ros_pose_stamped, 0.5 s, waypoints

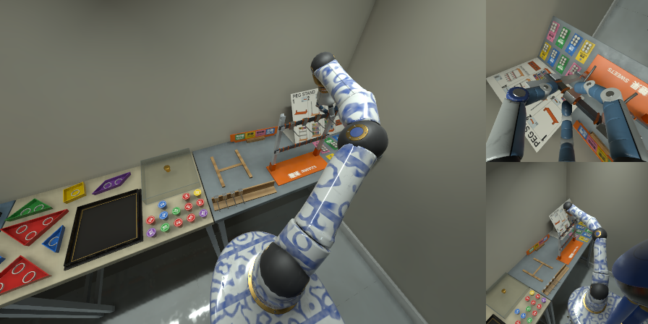R 496 -495 313, 2 -55 -83, 0 83 -55, 30, tips 0 -25 146, 19 10 146, -20 11 146. Base. Head -22 48. Camera 13 121 738, 62 -25 -74, -38 -93 0
pose: {position: {x: 0.4963, y: -0.4949, z: 0.3134}, orientation: {x: -0.001, y: 0.958, z: -0.287, w: 0.008}}
gripper: {position: 0.0302}
thumb: {thumb_x: 0.0000, thumb_y: -0.0248, thumb_z: 0.1461}
index: {index_x: 0.0189, index_y: 0.0105, index_z: 0.1461}
middle: {middle_x: -0.0200, middle_y: 0.0112, middle_z: 0.1461}
base: {forward: 0.0000, left: 0.0000, turn_left: 0.000}
head: {pan: -0.384, tilt: 0.839}

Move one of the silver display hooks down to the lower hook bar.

pose: {position: {x: 0.4958, y: -0.4947, z: 0.3413}, orientation: {x: -0.003, y: 0.956, z: -0.294, w: 0.016}}
gripper: {position: 0.0276}
thumb: {thumb_x: 0.0000, thumb_y: -0.0213, thumb_z: 0.1463}
index: {index_x: 0.0180, index_y: 0.0104, index_z: 0.1461}
middle: {middle_x: -0.0180, middle_y: 0.0104, middle_z: 0.1461}
